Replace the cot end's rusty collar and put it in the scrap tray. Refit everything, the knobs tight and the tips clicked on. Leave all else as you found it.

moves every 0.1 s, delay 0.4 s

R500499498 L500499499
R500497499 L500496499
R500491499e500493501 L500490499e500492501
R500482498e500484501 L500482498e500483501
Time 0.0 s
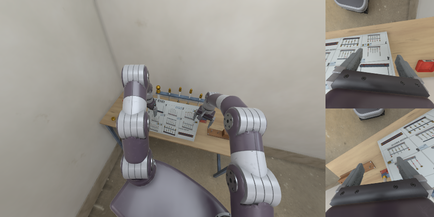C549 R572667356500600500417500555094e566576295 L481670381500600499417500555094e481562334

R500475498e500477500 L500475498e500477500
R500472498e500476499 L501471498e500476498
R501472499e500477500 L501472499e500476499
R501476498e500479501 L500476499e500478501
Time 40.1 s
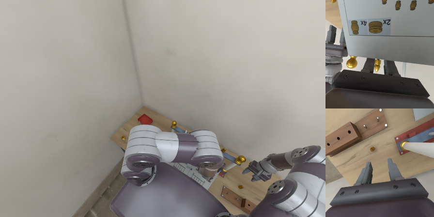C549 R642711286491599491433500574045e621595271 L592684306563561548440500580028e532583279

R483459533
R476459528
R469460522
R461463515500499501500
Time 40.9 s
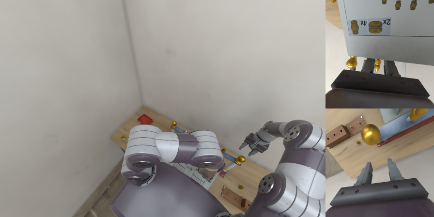C549 R631678313491599491433500574045e604576279 L592684306563561548440500580028e532583279

R451489497499497501500
R465511498
R481531498500501501500
R493536499
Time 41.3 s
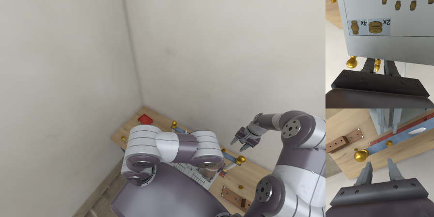C549 R612667314490599491431500572045e592564277 L592684306563561548440500580028e533583279

R498528499
R499518499500500500500
R498510499
R498504499
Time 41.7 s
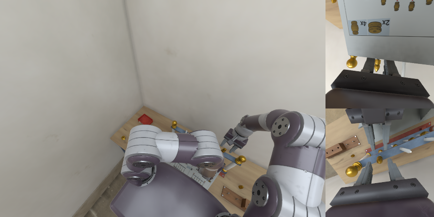C549 R600673314490599490430500572045e586562279 L593684306563561548440500580028e533583279

hold
R499500499
R499500499500500500460
R499499499500500500460
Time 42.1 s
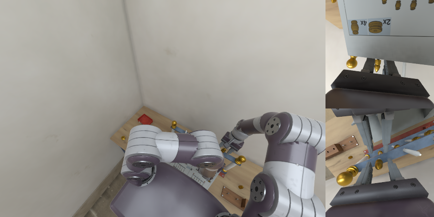C549 R600680314490599490430500572045e587568282 L592684306563561548440500580028e533583279

R499499500500500500473
hold
hold
hold
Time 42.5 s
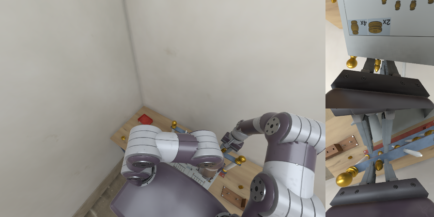C549 R600681314490599490430500572020e587568283 L592684306563561548440500580028e533583279

R499494499
R499489499 L500499501
R499486499 L506499505
R499488500 L511499509
R499492500 L512499511
R499495500 L510499509
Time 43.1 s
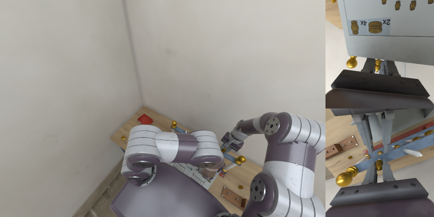C549 R600680314489599490430500572020e587568282 L592684306563561548440500580028e533583279

L508499507
L505499504
L502499502
L500499500
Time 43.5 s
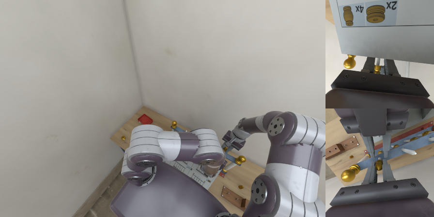C549 R600676314490599490430500572020e586565281 L596684310563561548440500580028e534584281

hold
L499499499500500500472
hold
hold
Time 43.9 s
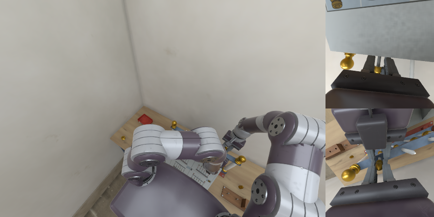C549 R600676314489599490430500572020e586565280 L599684312563561548440500580028e535585282

hold
hold
hold
hold
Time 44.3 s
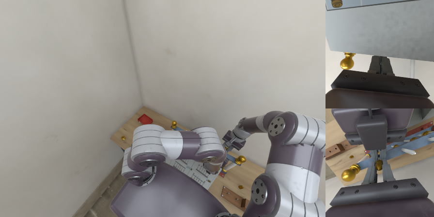C549 R600676314490599490430500572020e586565280 L599684312563561548440500580009e535585282

hold
R498498500
hold
L499499499500500500500
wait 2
R498496500
R498494500 L499500499
R498492500 L499501499
R498490501
R498488501 L499504500
R499487501
hold
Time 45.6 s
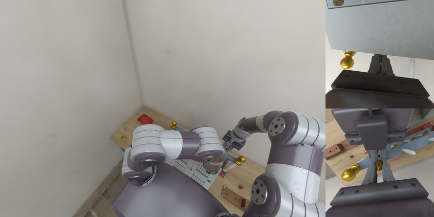C549 R600675313490599490430500572020e586565280 L599683312563561548439500580009e535585282

hold
hold
R498499499
hold
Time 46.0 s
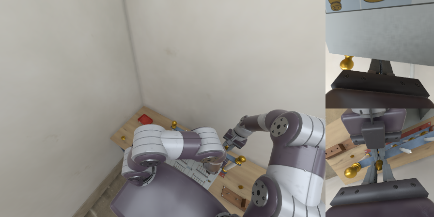C549 R600672314490599490430500572020e585563279 L599685312563562547440500580009e536586283

L498499500
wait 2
R501487500
R505479501
R519491505
R535512510 L498499500501500500519
R545525512500501499500
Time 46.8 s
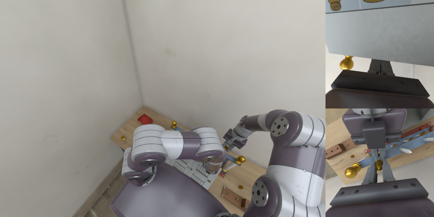C549 R600672314489599490430500572020e585563279 L599685312563562547440500580009e535586283

R548529513
R547530510
R545532507 L497499497500500500526
R543535501 L488499491
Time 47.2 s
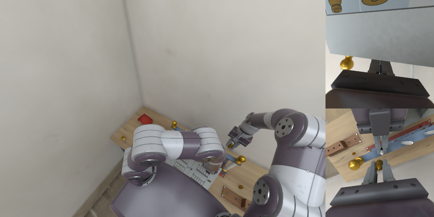C549 R608669316489599490430500572020e590564280 L599685312563561547440500580011e536586283

R541537495 L480498485500501500500
R536540488 L478490484500505503500
R532541481 L482480488500510506500
R526542475 L491467495501515507500
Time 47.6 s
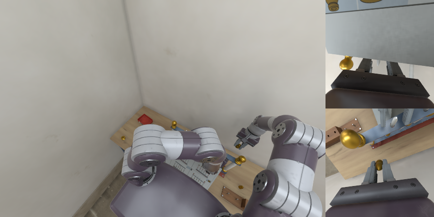C549 R627682320489599489431500572020e602580284 L599685312563561548440500580054e535585282

R522542470501500499500 L499458501501517508500
R518542467 L501453502501518508500
R515541464 L497454503500518508500
R513540462 L483464513500515508500
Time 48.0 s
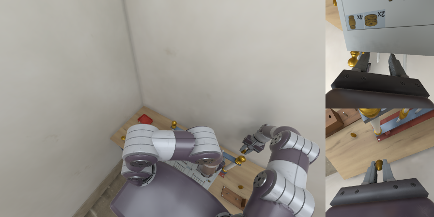C549 R643699316489599490431500572020e612597283 L591681306564564543446498584054e530579281

R512541461 L468477526501511509500
R512541462e509519489 L457490536502506513500e484477517
R512539465500501499500 L453498540504502517500
R509540472500500500500 L453502542503499519500
